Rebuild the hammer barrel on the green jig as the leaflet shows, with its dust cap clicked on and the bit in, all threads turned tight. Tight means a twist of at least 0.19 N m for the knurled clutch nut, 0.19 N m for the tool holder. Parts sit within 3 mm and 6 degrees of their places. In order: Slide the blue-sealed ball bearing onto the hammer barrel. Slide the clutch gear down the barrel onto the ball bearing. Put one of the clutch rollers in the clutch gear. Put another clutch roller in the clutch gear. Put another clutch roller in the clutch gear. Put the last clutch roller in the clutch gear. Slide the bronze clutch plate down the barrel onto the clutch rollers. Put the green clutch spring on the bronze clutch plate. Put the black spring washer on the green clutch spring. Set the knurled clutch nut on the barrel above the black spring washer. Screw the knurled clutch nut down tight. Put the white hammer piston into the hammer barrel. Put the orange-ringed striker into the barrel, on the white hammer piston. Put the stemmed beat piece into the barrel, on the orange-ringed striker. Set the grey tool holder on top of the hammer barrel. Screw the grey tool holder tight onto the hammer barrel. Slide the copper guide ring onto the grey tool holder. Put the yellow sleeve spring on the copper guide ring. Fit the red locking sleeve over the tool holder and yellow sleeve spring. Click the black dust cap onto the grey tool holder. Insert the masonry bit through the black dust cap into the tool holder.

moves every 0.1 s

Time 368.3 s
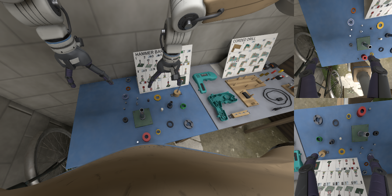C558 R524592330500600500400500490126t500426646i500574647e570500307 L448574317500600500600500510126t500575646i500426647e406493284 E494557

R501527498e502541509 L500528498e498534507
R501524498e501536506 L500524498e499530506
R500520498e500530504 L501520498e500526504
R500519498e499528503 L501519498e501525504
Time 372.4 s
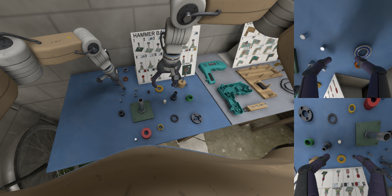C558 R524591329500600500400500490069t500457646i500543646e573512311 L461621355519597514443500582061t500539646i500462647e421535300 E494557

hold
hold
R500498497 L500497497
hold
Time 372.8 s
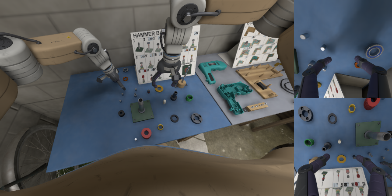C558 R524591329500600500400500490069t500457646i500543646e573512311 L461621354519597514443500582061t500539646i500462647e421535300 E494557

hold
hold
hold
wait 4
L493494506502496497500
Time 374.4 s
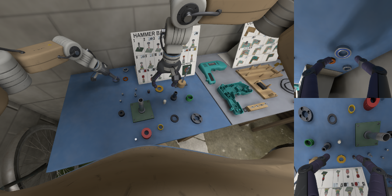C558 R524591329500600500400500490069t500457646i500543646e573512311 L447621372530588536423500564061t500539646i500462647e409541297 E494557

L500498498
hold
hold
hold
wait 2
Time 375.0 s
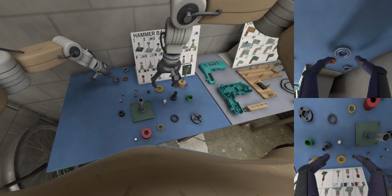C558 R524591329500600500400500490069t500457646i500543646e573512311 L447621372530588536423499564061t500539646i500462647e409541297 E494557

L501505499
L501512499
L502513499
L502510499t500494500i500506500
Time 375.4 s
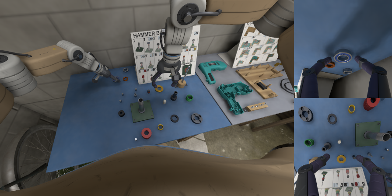C558 R524591329500600500400500490069t500457646i500543646e573512311 L447625373530588536423500564061t500539646i500462647e411544297 E494557

L501505499t500488500i500512500
L500501498500500500500t500488500i500512500
Lt500498500i500505500
Lt500497499i500510498
Lt500492497i500518495
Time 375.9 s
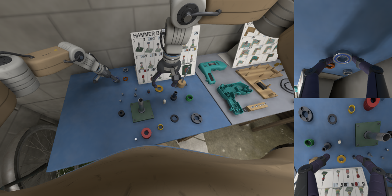C558 R524591329500600500400500490069t500457646i500543646e573512311 L447626373530588536423500564047t500531646i500468647e412545297 E494557

Lt500489497i500520495
Lt500486497i500521495
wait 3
R510504493500492500500e509497499 L503490493
R520511486500483500500e519490496 L509481487500501500500
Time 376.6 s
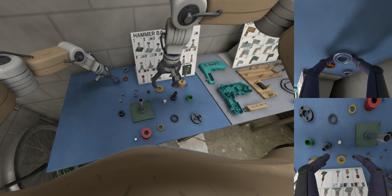C558 R526592328501600500401501486069t500457646i500543646e575511311 L448626372530588536423500564045t500530646i500469646e411544297 E494557

R532518479500473500500e528486493 L519474476
R542524473500465500500e536494493 L528471463500502500500
R547527470500460501500e541506494 L534468456500503500500
R547528470499460501500 L536468455500503500500
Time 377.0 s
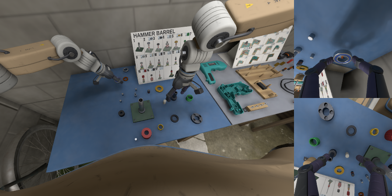C558 R542602318500600501419501442069t500457646i500543646e589509308 L458614359531588536425499566045t500530646i500469646e402539294 E494557

R548530470499459500500 L537469453499503500500
R547529471500459499500 L536469454499504500500
R546527471500460500500 L536468453499504500500
R542525473500464500500 L536468452499503499500e517478507
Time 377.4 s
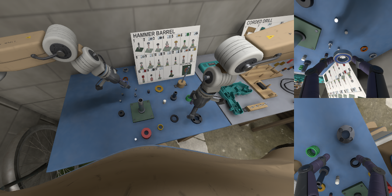C558 R561615306499600500466500406069t500457646i500543646e607517303 L473601340532588535428499569045t500530646i500469646e402532294 E494557

R532519479500472499500 L537469452499503500500
R520512486500482499500 L536472453499503500500e527470507
R509505493500491499500 L535481454499503500500e532470506
L532490457499503500500e534479506
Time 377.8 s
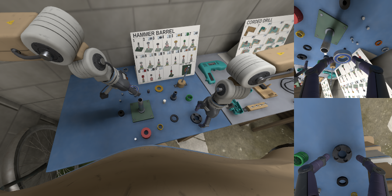C557 R571621299500600500495500400069t500457646i500543646e616523299 L488590320534588534431499572045t500530646i500469646e412520297 E494557

L522503469
R499498499500500500500 L511512484499502500500
R499499499 L503511493
hold
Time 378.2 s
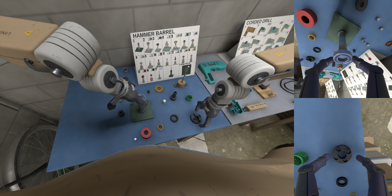C557 R571621300500600500496500400069t500457646i500543646e616523299 L494594312534588532432499574045t500530646i500469646e420521299 E494557

hold
hold
hold
hold
R498498500 L499499499
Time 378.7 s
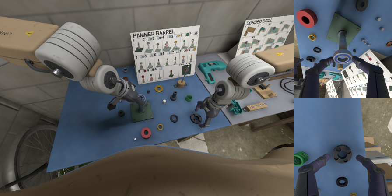C557 R571621300500600500496500400069t500457646i500543646e616523299 L495594312535588532433500574045t500530646i500469646e420521299 E494557

hold
L498499499
hold
hold
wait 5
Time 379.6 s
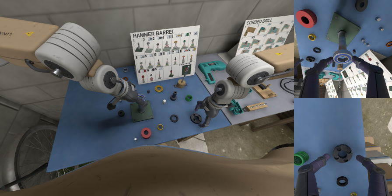C557 R571621300500600500496500400069t500457646i500543646e616523299 L494594312535588532433500574045t500530646i500469646e420521299 E494557

R499505499 L500501499
R499511499 L500502499t500485496i500522494
R499512499e500514502 L499503499i500523494
R499508500t500506500i500494500e500513501 L499502498
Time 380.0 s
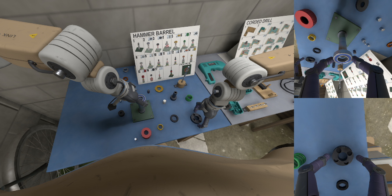C557 R571625300500600500496500400069t500457646i500543646e615526300 L494595312534588532433500574045t500530646i500469646e420522299 E494557

R499504499t500512500i500488500 L499501498
Rt500512500i500488500 L499502499
Rt500503500i500495500 L499511499
Rt500508498i500488498 L499520498
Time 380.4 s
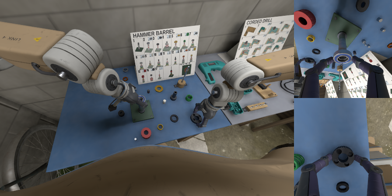C557 R571626300500600500496500400055t500464647i500536647e616528300 L494598312534588532433500574045t500530646i500469646e420524300 E494557

Rt500514496i500479495 L499530498
Rt500516496i500477494 L499536499500499500500
Rt500517496i500475494 L499537499
L499534498
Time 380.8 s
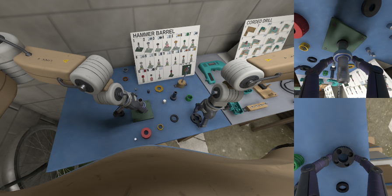C558 R571626300500600500496500400052t500466646i500535646e616528300 L495613312534589532432500573045t500530646i500469646e421536300 E494557

L499526498
L499518498t500488497i500517496e497513499
L499508499t500496499i500506499
Lt500501500i500499500
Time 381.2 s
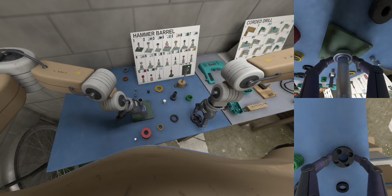C558 R571626300500600500496500400052t500466646i500535646e616528300 L494621312534588532432500573045t500531646i500469646e420542300 E494557

Lt500503500i500497500
Lt500505500i500495500
Lt500506500i500494500
Li500496500
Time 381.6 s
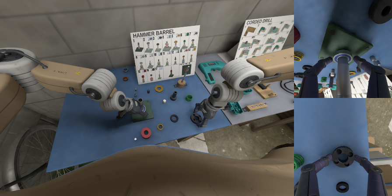C557 R571626300500600500496500400052t500466646i500534646e616528300 L494622312534588532432500573057t500537646i500464646e420542300 E494557

Lt500502500i500498500
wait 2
Lt500502501i500498501
Lt500511503i500490503
Lt500522503i500477503
Lt500531500i500469500
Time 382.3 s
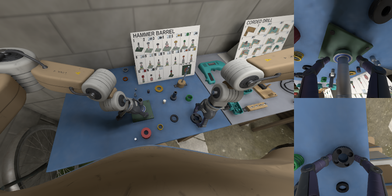C557 R571626300500600500496500400052t500466646i500534646e616528300 L494622312534588532432500573079t500548649i500453649e420542300 E494557

Li500473497
Lt500515497
Lt500508498
hold
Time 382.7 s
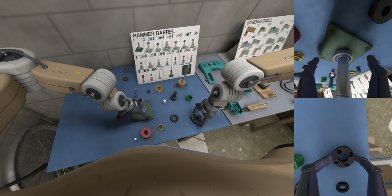C557 R571626300500600500496500400052t500466646i500534646e616528300 L494621312534588532432500573126t500573647i500427647e420542300 E494557

Lt500501500
L500496499t500487500i500512500
L502493501
L503491502i500511500
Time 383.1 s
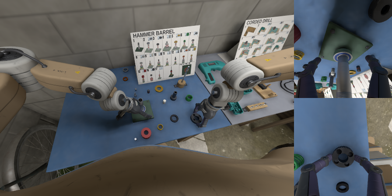C557 R571626300500600500496500400052t500466646i500534646e616528300 L495620313534588532432500573113t500565647i500436647e421542300 E494557

L503490502t500493499i500511499
L503489503t500494500i500511500
L503489503t500494500i500511500
R497495499 L504487505t500494500i500512499
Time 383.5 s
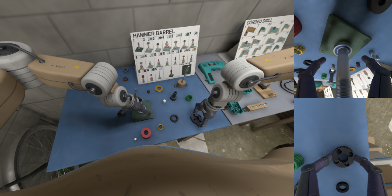C557 R571626300500600500496500400052t500466646i500535646e616528300 L497616314534588532432500573093t500557646i500448647e422539301 E494557

R494490500 L505484508t500493500i500512495
R489485500501501500500 L506483508t500492500i500512491
R483483501500502500500 L507483509499500500500t500492499i500513485
R475481502500503500500 L506484510499500501500t500492497i500511488
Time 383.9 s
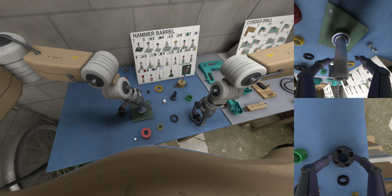C557 R567622301500600500494500400052t500466646i500534646e612525302 L499610318534589531432500573068t500548646i500464638e424534301 E494557

R469480504500503500500 L505486512t500492494i500511492
R465479504500503500500 L504491513499500501500t500492491i500510497
R463479504500504500500 L503497516499500502500t500489488i500511500
R461478505500504500500 L502500518498500502500t500489489i500505500
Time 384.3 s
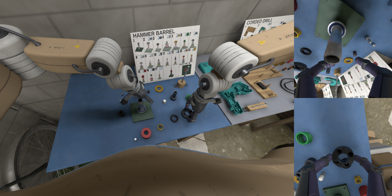C558 R553614303500600500489500401052t500466646i500535646e599518308 L502607324532590530432500573044t500537637i500476630e428531301 E494557

R460477505500504500500 L502502518498500502500t500491493i500505500
R460477505500504500500e465483505 L500503518498500502500t500493497i500502500
R462478504500504500500e466484502 L498504517499500502500t500495499
R461478504500504501500e467485500 L495506516499500502500t500495500
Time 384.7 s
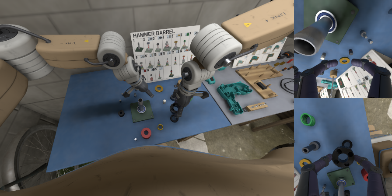C558 R539606305500600500484500401052t500466646i500534646e583511310 L502608331529592527432500574031t500527630i500480631e431531301 E494557

R462479505500504501500 L491509515498500502500i500501500
R461478505500504500500 L490510515498500503500t500495499i500506498
R461478505500504500500 L490510515498500503500t500498500i500501500
R461479504500504501500 L490510514498500502500t500497499i500505498
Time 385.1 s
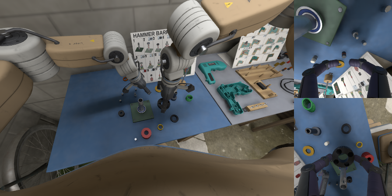C558 R520596308501600500477500403052t500466646i500534646e569506309 L498614339525594523433500574021t500521629i500484630e434533301 E494557

R461480504500504501500e465485489 L489509512498500502500t500498501i500497501
R462483505501503500500e464485487 L488509510499500503500
R463489505501503500500e465494489 L487508509499500503500
R467495504500503501500e469501492 L487508509498500502500
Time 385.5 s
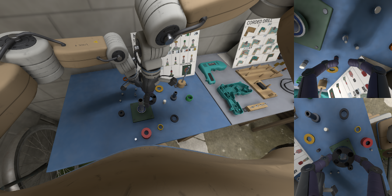C558 R504590311501600500472500404052t500466646i500534646e554501305 L494618345522595520433500574022t500520630i500482630e436535301 E494557

R473500503500503501500 L487508510498500502500
R482504502501502501500 L489507508499500502500
R489509500 L491505505
R495509500501501500500 L493503503499499501500
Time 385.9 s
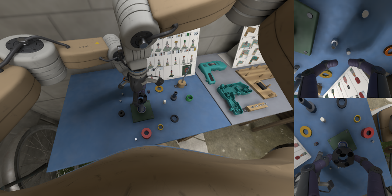C558 R495592312500600500469500405052t500466646i500534646e546504303 L489622348520596518433500574022t500520630i500481631e437536301 E494557

R498504499 L493503502
L494503502499500501500
R501498499500500501500 L494502503500500502500
R501498499 L496501501
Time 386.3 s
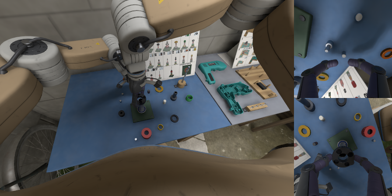C558 R495594312500600500468500405052t500466646i500534646e545505303 L486624350518597517432500574022t500520630i500481631e438537301 E494557

L498500499
L499499499500500500500
hold
hold
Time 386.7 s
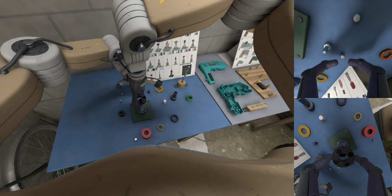C558 R495594312500600500469500405052t500466646i500534646e545505303 L485624351518597517433500574022t500520630i500481631e438537301 E494557

hold
hold
R502498498 L501498498
hold
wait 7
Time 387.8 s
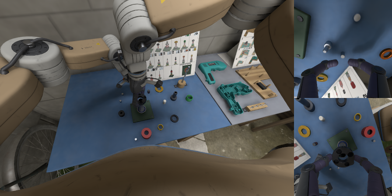C558 R495594312500600500469500405052t500466646i500534646e546505303 L486624350518597517433500574022t500520630i500481631e439537301 E494557

R501499500t500515497i500477494 L500505497
R502499500500501500500t500514497i500479495 L499511497t500495500i500505500
R502501500t500512498i500481496 L499513498
R501502499i500482496 L499511498t500495500i500505500
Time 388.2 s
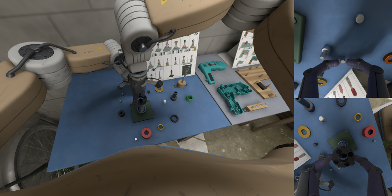C558 R495595312500600500468500405053t500465646i500535646e546505304 L485629350518597516433500574014t500515630i500485631e439540301 E494557

R500502499t500511498i500483496 L500505498t500497500i500505500
R500501499 Lt500497500i500505500
R501501498t500511498i500484497 Lt500497500i500505500
R501504498t500510498 Lt500501499i500501499
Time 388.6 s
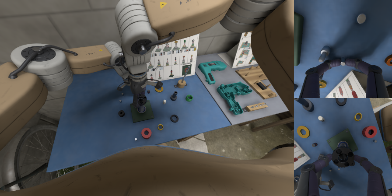C558 R495596312500600500468500405053t500465646i500535646e546506304 L485630350518597517433500574009t500513631i500488631e439541300 E494557

R500514499i500485497 Lt500499498i500504497
R500526499 Lt500497496i500507495
R501537499 Lt500495497
R501541499 Lt500495498i500507497
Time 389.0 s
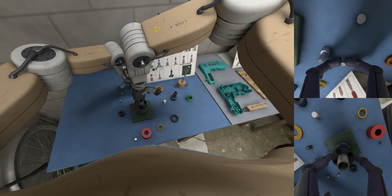C558 R495609312500600500468500405053t500465646i500535646e544513306 L485630350518597517433500574008t500513629i500489630e439541300 E494557

R500536498
R500525498t500507499i500489498
R501511499t500503500i500496500
R501503499t500499500i500501500 Li500508496
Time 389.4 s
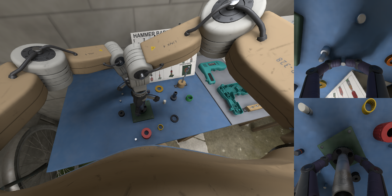C558 R495618312500600500468500405054t500464646i500535647e542521307 L485630350518597517433500574008t500513629i500489630e439541300 E494557

Rt500497500i500503500
Rt500495500i500505500
Rt500494500i500506500
Rt500496500i500504500
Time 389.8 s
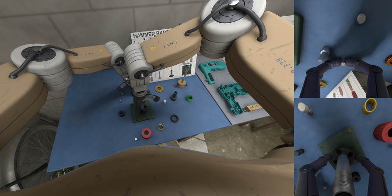C558 R495619312500600500468500405065t500459646i500540647e542521307 L485630350518597517433500574007t500513630i500489630e439541300 E494557

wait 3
Rt500499500i500501500
Rt500491502i500509502
Rt500480502i500521502
Rt500475501i500528500
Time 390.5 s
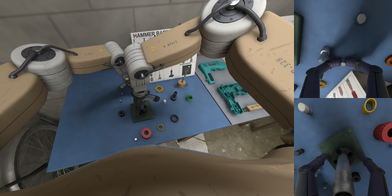C558 R495619312500600500468500405093t500445648i500554649e542521307 L485630350518597517433500574007t500513630i500489630e439541300 E494557

Rt500478499i500524498
Rt500487498
Rt500492498
hold
